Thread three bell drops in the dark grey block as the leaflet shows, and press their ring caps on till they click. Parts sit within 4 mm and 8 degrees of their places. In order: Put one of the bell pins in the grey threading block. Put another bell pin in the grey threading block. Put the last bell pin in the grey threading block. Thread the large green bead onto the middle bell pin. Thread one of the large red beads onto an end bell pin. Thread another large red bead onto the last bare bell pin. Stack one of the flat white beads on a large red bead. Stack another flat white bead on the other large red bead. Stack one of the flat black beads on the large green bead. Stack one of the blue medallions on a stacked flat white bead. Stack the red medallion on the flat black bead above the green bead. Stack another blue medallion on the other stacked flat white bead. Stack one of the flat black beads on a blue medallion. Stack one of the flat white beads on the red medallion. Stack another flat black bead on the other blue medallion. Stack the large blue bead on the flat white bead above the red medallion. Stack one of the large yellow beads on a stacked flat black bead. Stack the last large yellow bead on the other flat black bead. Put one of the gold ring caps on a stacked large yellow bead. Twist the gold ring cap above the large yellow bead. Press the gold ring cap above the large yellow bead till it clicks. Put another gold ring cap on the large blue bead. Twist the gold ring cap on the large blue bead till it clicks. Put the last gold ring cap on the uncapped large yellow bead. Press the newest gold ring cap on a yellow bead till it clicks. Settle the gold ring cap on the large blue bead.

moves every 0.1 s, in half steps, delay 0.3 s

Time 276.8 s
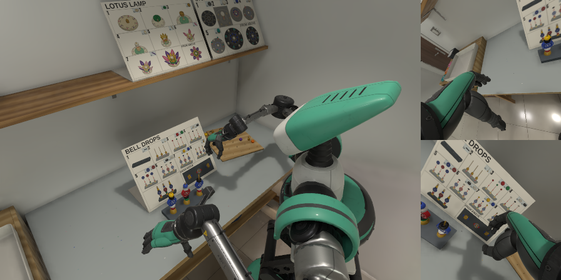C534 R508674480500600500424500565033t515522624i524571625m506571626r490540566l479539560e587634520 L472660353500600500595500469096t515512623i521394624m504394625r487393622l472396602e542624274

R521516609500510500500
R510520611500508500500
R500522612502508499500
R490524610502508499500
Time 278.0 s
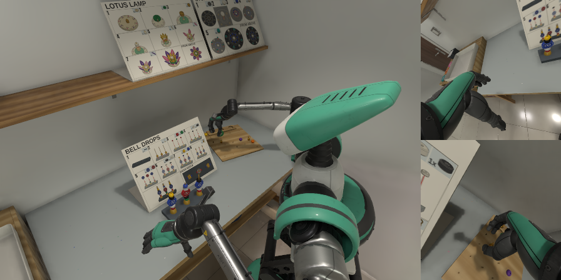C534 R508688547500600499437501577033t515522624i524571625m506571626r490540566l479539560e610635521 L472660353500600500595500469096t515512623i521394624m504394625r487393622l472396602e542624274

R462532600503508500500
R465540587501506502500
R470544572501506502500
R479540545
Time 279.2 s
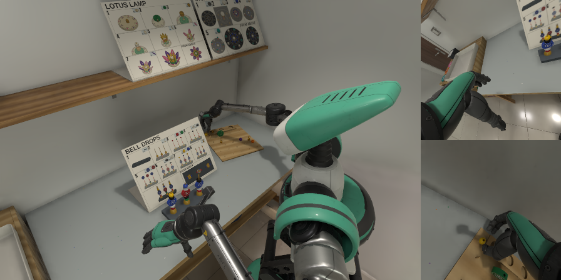C534 R495705582500600500444500583033t515522624i524571625m506571626r490540566l479539560e580643518 L472660353500600500595500469096t515512623i521394624m504394625r487393622l472396602e542624274

R500510500t500501500i500500501m500499500r500500501l501500500
R500512500t500505499i500498500m500497500r500500499l500500499
R499512498t500498500i500499500m500501500r500500501l500500501
R500510497
R502510499
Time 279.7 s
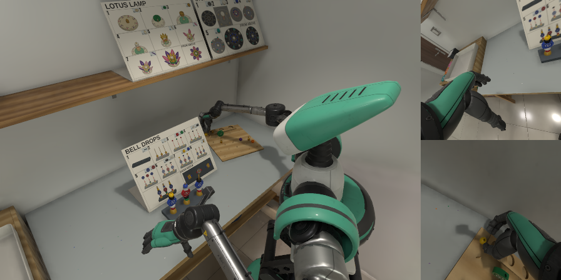C534 R495706582500600500444500583027t515527624i524570625m506568625r490540565l479539559e580644518 L472660353500600500595500469096t515512623i521394624m504394625r487393622l472396602e541624274

R503512500
R500512500
R500510500
R500510500
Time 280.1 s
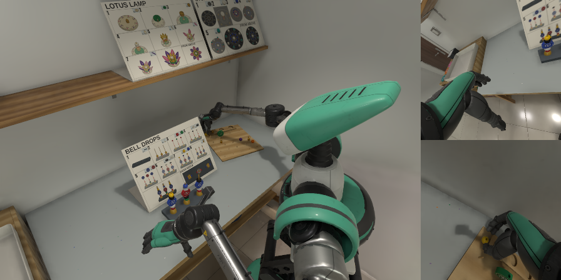C534 R495709582500600500444500583029t515525624i524569625m506569625r490540566l478539560e580644518 L472660353500600500595500469096t515512623i521394624m504394625r487393622l472396602e541624274

R500512500
R500512500
R500510500
R500508500
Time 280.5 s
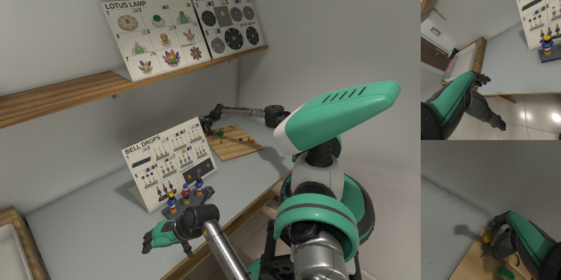C534 R495711582500600500444500583029t515525624i524569625m506569625r490540566l478539560e579645518 L472660353500600500595500469096t515512623i521394624m504394625r487393622l472396602e541624274

hold
hold
hold
hold
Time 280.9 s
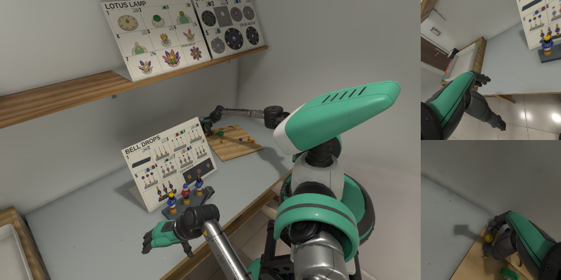C534 R495714582500600500444500583029t515525624i524569625m506569625r490540566l478539560e579646517 L472660353500600500595500469096t515512623i521394624m504394625r487393622l472396602e542624274

Rt500501500i500498500m500498500
Rt500504500i500495500m500495500
hold
Ri500495500m500495500
Rt500503500i500495500m500495500
Rt500503500i500495500m500495500
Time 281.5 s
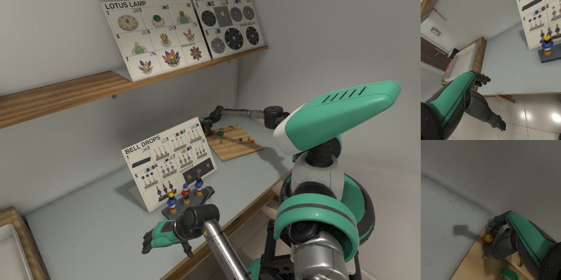C534 R495714582500600500444500583024t515527624i524566625m506566625r490540566l478539560e578646517 L472660353500600500595500469096t515512623i521394624m504394625r487393622l472396602e542624274

Rt500503500i500495500m500495500
Rt500499500i500495500m501500500
Rt500501500i500499500m500499500
Rt500506499i499498499m500498499r500500499l501500499
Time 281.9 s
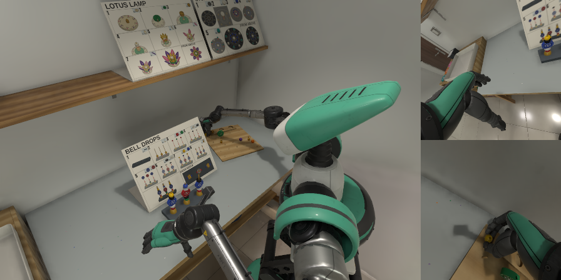C534 R495714582500600500444500583016t515530624i524560626m506561625r490540566l478539560e578646517 L472660353500600500595500469096t515512623i521394624m504394625r487393622l472396602e542624274

Rt501510498m499496499r500500497l501500497
Rt501509498i499497499m500496498
Ri499496499m500495498r500500497l501500497
Rr500500497l501500497
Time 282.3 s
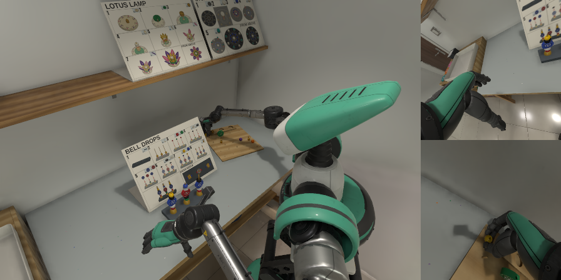C534 R495714582500600500444500583014t515530624i524559626m506560625r490540566l479539559e578646517 L472660353500600500595500469096t515512623i521394624m504394625r487393622l472396602e541624274

Rt500508498r500500497
Rr500500497l500500498
Rr500500497l500500498
Rt500509497i500496498l500500498
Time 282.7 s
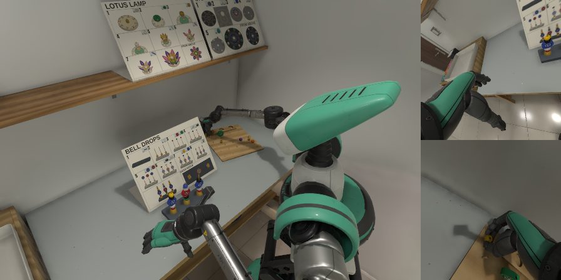C534 R495714582500600500444500583013t516531624i523559626m507560625r490540562l480539556e578646517 L472660353500600500595500469096t515512623i521394624m504394625r487393622l472396602e541624274

R502484496m499495498r500501497l500501498
R503464492
R516446470500498500500t500509498i499496499m500494498l500501499
R531442441500494500500r499501499l500501499
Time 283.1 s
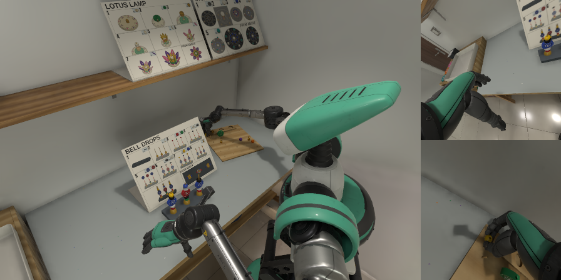C534 R495714582500600500444500583012t516531624i524558625m507560625r490540559l479539553e578646517 L472660353500600500595500469096t515512623i521394624m504394625r487393622l472396602e541624274

R542442421500492500500t500509498
R546448409500492500500t500510497i499496499m500494497r499501499l500501499
R547454405500492500500r500502499
R549456404497490500500
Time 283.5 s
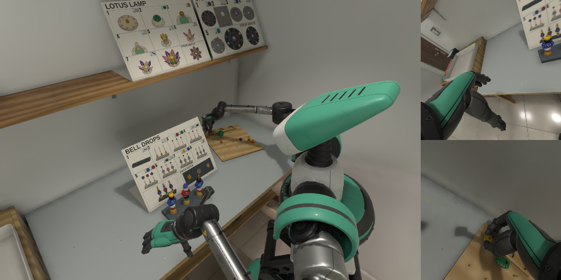C534 R499703574500600500442500581011t516532624i524557625m506559625r490541557l479541551e589642520 L472660353500600500595500469096t515512623i521394624m504394625r487393622l472396602e541624274

R549456404496490498500
R545456402497490497500
R536458399499490498500
R528460396497490500500
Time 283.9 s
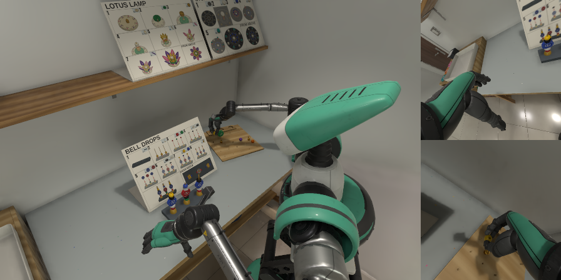C534 R509693554499600501437499578011t516532624i524557625m507559625r490543556l478541551e607637521 L472660353500600500595500469096t515512623i521394624m504394625r487393622l472396602e541624274

R516464390497490500500
R503468388499488498500
R492472388499488498500
R483476387499488498500
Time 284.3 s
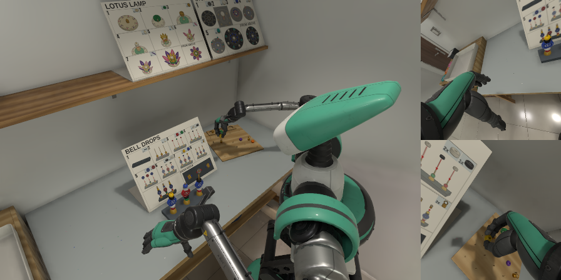C534 R516685533499600501432499573011t516532624i524557625m507559625r490543556l478541551e619633519 L472660353500600500595500469096t515512623i521394624m504394625r487393622l472396602e541624274

R475478389499488498500
R467482390499490498500
R462484393497490500500e413504510
R457488394497490500500e403498505
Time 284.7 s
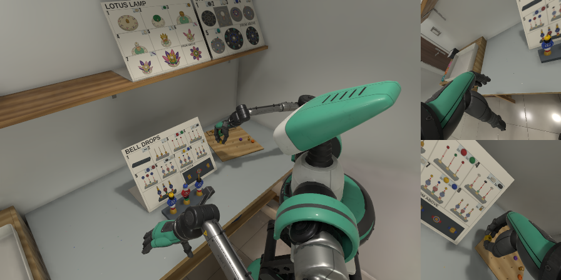C534 R515679510500600501426499567011t516532624i524557625m507559625r490543556l478541551e617633519 L472660353500600500595500469096t515512623i521394624m504394625r487393622l472396602e541624274

R453488395499488498500
R449492396499488498500
R446492399500490500500
R443494401498490501500e386500470
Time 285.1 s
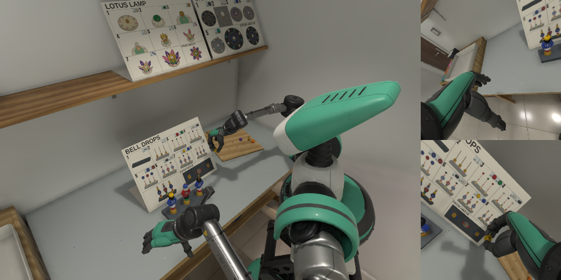C534 R507676487500600500421500562011t516532624i524557625m507559625r490543556l478541551e600635521 L472660353500600500595500469096t515512623i521394624m504394625r487393622l472396602e541624274

R445496407498490501500e397496465
R449496417500492500500
R462496438500494500500
R476498460498496501500
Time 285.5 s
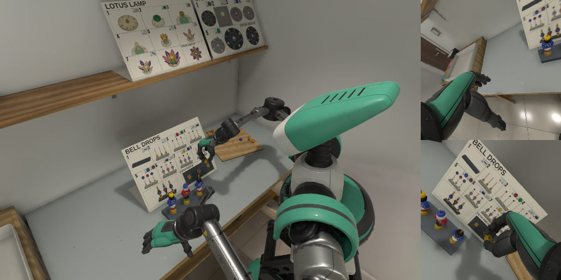C534 R495675466500600500417500555011t516532624i524557625m507559625r490543556l478541551e576635517 L472660353500600500595500469096t515512623i521394624m504394625r487393622l472396602e541625274

R487500482
hold
hold
hold
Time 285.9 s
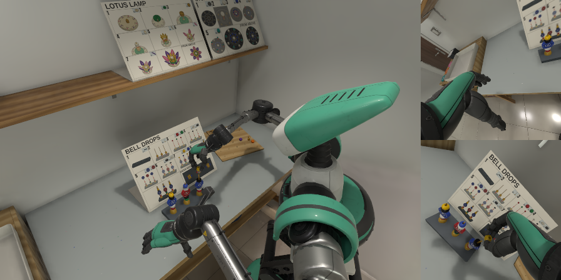C534 R488674454500600500415500552011t516532624i524557625m507559625r490543556l478541551e561635511 L472660353500600500595500469096t515512623i521394624m504394625r487393622l472396602e541625274

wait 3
R502500499
R503506497
R504510499
R504510499
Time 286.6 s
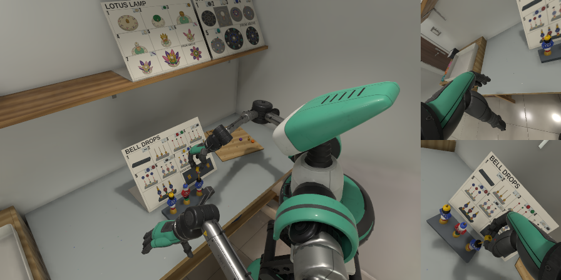C534 R488674454500600500415500552011t516532624i524557625m507559625r490543556l478541551e561635510 L472660353500600500595500469096t515512623i521394624m504394625r487393622l472396602e541625274

R504510499
R503512500
R501512502
R501510502
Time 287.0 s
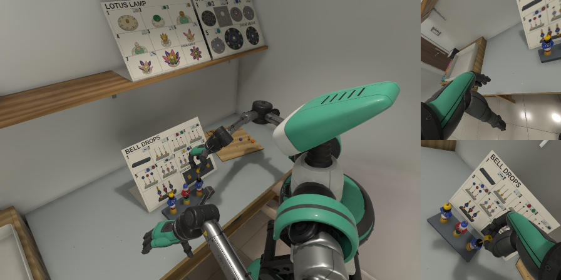C534 R489676454500600500415500552011t516532624i524557625m507559625r490543556l478541551e561636510 L472660353500600500595500469096t515512623i521394624m504394625r487393622l472396602e541625274

R500510503
R500510506
R500510506
R500510503
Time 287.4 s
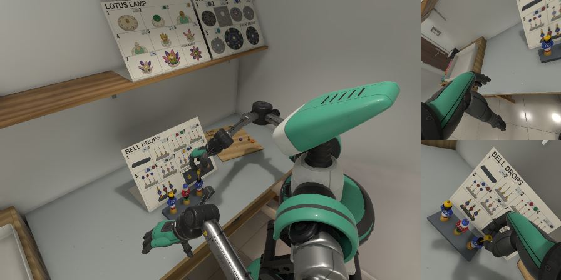C534 R489678454500600500415500552011t516532624i524557625m507559625r490543556l478541551e561637511 L472660353500600500595500469096t515512623i521394624m504394625r487393622l472396602e541625274

R502510499
R502508499
hold
R500500500
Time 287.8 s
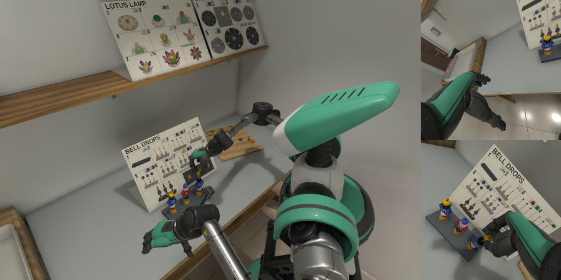C534 R489681455500600500415500552011t516532624i524557625m507559625r490543556l478541551e562638511 L472660353500600500595500469096t515512623i521394624m504394625r487393622l472396602e541625274

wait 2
R500506500
R500518500
R500522500
R500520500
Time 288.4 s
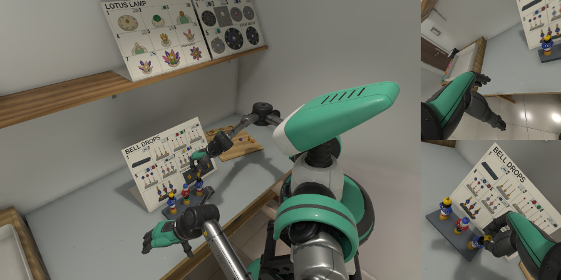C534 R489682455500600500415500552011t516532624i524557625m507559625r490543556l478541551e562639511 L472660353500600500595500469096t515512623i521394624m504394625r487393622l472396602e541625274

R500512500
Rt499509497
hold
hold
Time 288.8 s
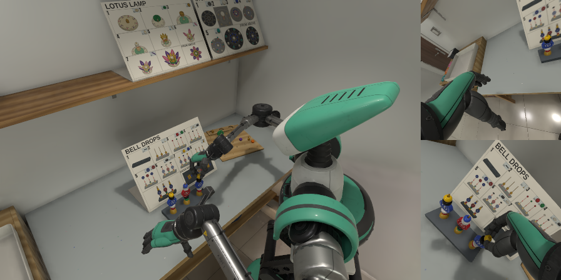C534 R489686455500600500415500552011t516532624i524557625m507559625r490543556l478541551e562640511 L472660353500600500595500469096t515512623i521394624m504394625r487393622l472396602e541625274

Rt500506498i500498499m500496498
Rt500502500i500499500m500499500
Rt500499500i500501500m500501500
Rt500499500i500502500m500501500
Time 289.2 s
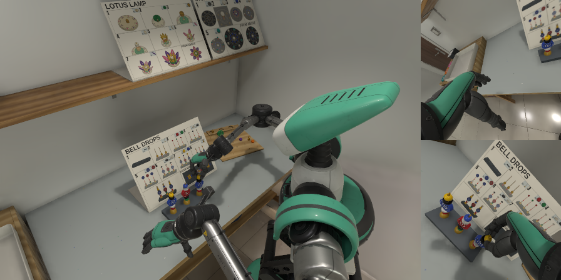C534 R489686455500600500415500552011t515532624i524557625m507559625r490543556l478541551e562641511 L472660353500600500595500469096t515512623i521394624m504394625r487393622l472396602e541625274

Rt500498500i500503500m500502500
Rt500498500i500503500m500503500
Rt500493500i500509500m500508500r500499502l500499501
Rt500495500i500509500r500497503l501498505
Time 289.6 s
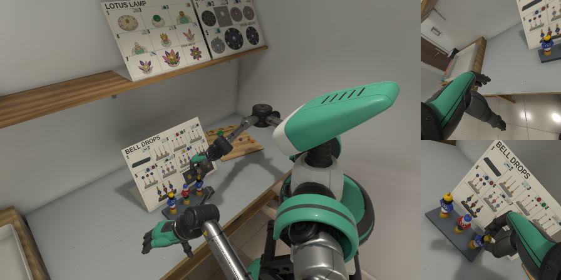C534 R489686455500600500415500552014t515531624i524558625m507561625r490543556l478541551e562641511 L472660353500600500595500469096t515512623i521394624m504394625r487393622l472396602e541625274

Rr500499505l500499504
Rr500499503l500499503
R500496500r500501505l500499504
R502486499r500499505l501499504e499488498
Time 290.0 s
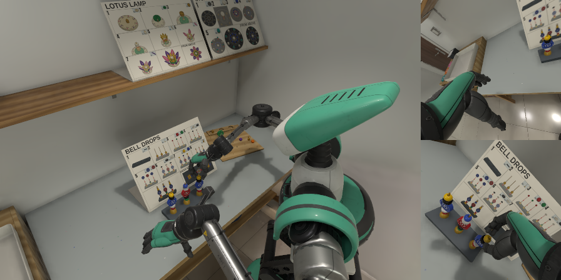C534 R489686455500600500415500552026t515525624i524566625m507567625r490542557l478540552e562641511 L472660353500600500595500469096t515512623i521394624m504394625r487393622l472396602e541625274

R502474499r500499505l501500504e499482498
R502464499r500500502
R500462500r500500501
R500470500
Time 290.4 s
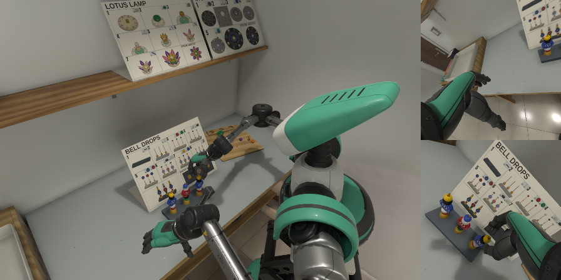C534 R489685455500600500415500552029t515525624i524569625m507569625r490541563l478539558e562640511 L472660353500600500595500469096t515512623i521394624m504394625r487393622l472396602e541625274

R500482500502500499500
R500490500
hold
hold
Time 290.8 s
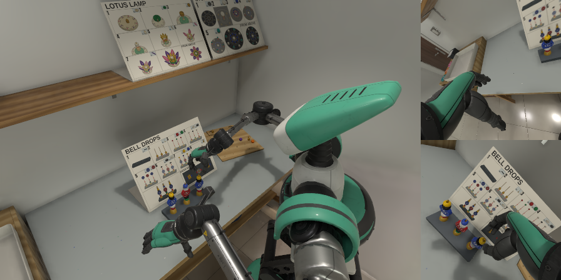C534 R489678455500600500415500552029t515525624i524569625m507569625r490540566l479539560e562637511 L472660353500600500595500469096t515512623i521394624m504394625r487393622l472396602e541624274

hold
Ri499501500
Rt500494502i499507502m499495497
Rt500482502i497520502m498482483
Rt500471500i495526500m499477466
Rt501471498i494526497m501482458
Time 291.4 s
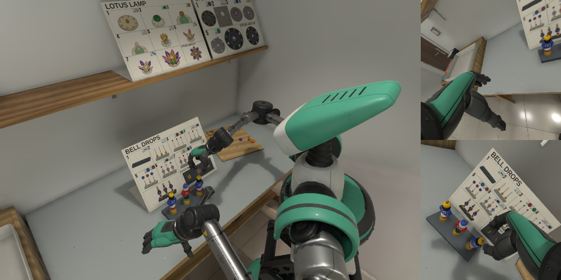C534 R489677455500600500415500552029t515525624i524569625m507569625r490540566l479539560e561636511 L472660353500600500595500469096t515512623i521394624m504394625r487393622l472396602e542624274

Rt501479497i494518496
Rm501498483
Rt500497499m500500493
hold
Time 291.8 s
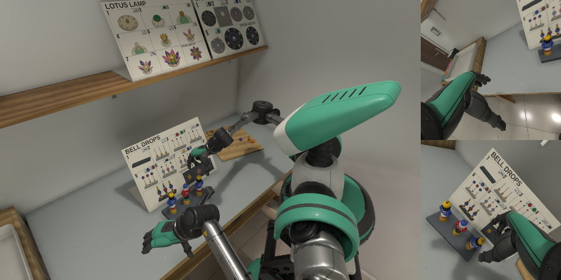C534 R489677455500600500415500552058t515498625i519596626m505545592r490540566l479539560e561636511 L472660353500600500595500469096t515512623i521394624m504394625r487393622l472396602e542624274

hold
hold
hold
hold
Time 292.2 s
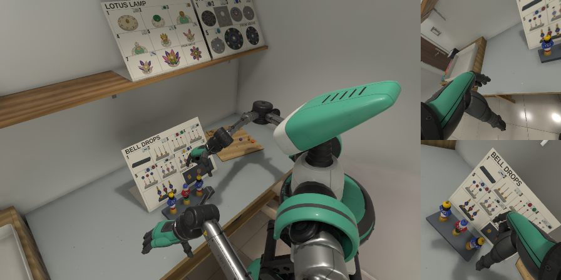C534 R489677455500600500415500552071t515488623i515606623m506544574r490540566l479539560e561636511 L472660353500600500595500469096t515512623i521394624m504394625r487393622l472396602e542624274

hold
R513498518500498500500t500507501i500491502
R526498539t500513501i500485502
R543498564500496500500t500515500i500483496
R556500582500494500500t500512495i500487491
R561500593500494500500t499512488i500489484
R560502596500494500500t500512484i501489487
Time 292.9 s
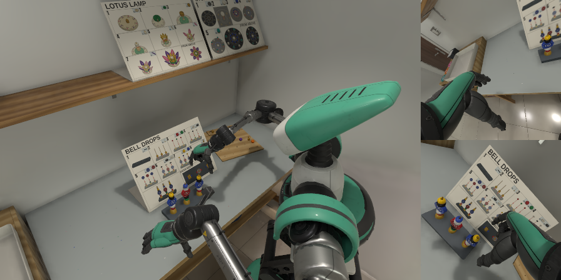C534 R492677460500600500414500551056t516497624i515594625m506544574r490540566l479539560e566636513 L472660353500600500595500469096t515512623i521394624m504394625r487393622l472396602e541624274

R557504599500494500500t501510487i501490492
R555508599500494500500t501511493i501490498
R552510601502494499500t501510497i501494499
R547512602502492499500t501505499i501495500
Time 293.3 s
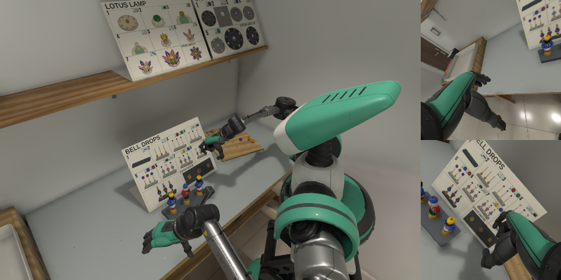C534 R504677480500600500412500547031t516514611i516577609m506544574r490540566l479539560e590636521 L472660353500600500595500469096t515512623i521394624m504394625r487393622l472396602e542624274

R541516605500494500500t500501500
R537520606500494500500i500498500e574496481
R530526607500494500500t500501500
R521528606500494500500
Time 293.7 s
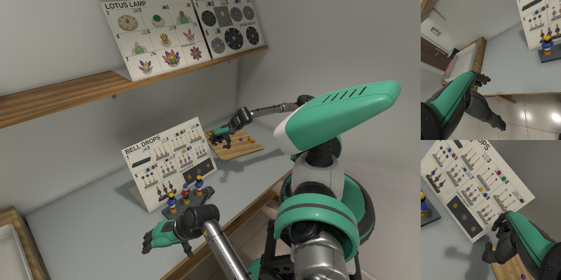C534 R514680501500600500409500543017t517524606i517569608m506544574r490540566l479539560e615633520 L472660353500600500595500469096t515512623i521394624m504394625r487393622l472396602e542624274

R513536606500494500500t500502499i500497499m500500499r500500499l500500499
R507540605500494500500t500502500i500499500m501500500r500500501l501500500
R500544603503496500500i500498500m501500500r499500500l501500500
R496548602503496500500t501502500i500501500m500500501r500500501l500500501
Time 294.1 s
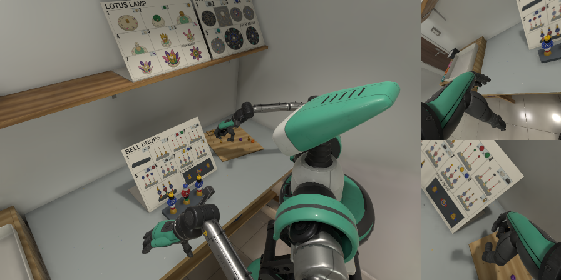C534 R520685523500600500408500538016t517524606i517567608m506544574r490540566l479539560e627633516 L472660353500600500595500469096t515512623i521394624m504394625r487393622l472396602e541625274

R492550600500494500500i500501500
R492550597500494500500t500501500
R493556586
R495556571503496500500
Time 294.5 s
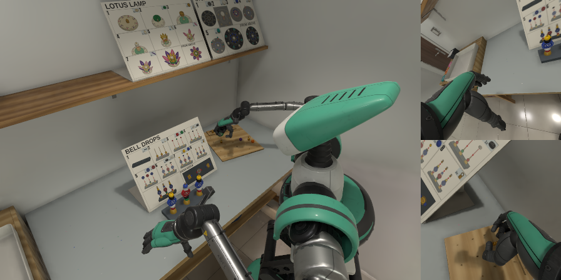C534 R520695545500600500406500535013t517527606i517566608m507544574r490540566l479539560e625633517 L472660353500600500595500469096t515512623i521394624m504394625r487393622l472396602e541625274

R496548544
R497536521
R498520504
hold
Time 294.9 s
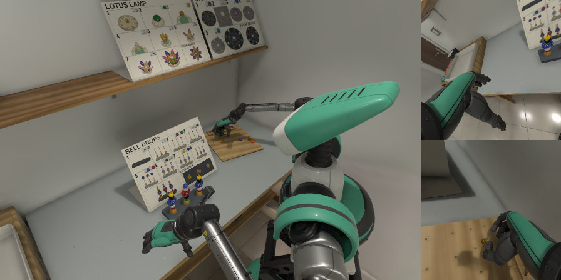C534 R518706562500600500405500531013t517527606i517567608m506544575r490540567l479539560e615636520 L472660353500600500595500469096t515512623i521394624m504394625r487393622l472396602e541625274

hold
hold
hold
R500502500
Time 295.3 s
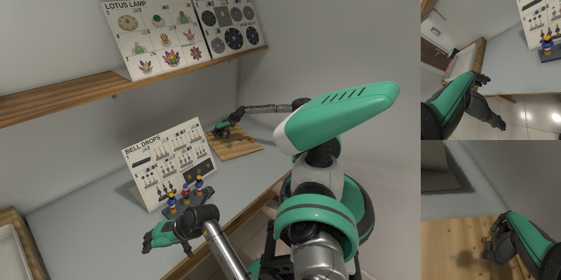C534 R518710563500600500405500531013t517527606i517567608m506544575r490540567l479539560e613637520 L472660353500600500595500469096t515512623i521394624m504394625r487393622l472396602e541625274

R500506500
R500510500
R501512502
R503512500
R502512499
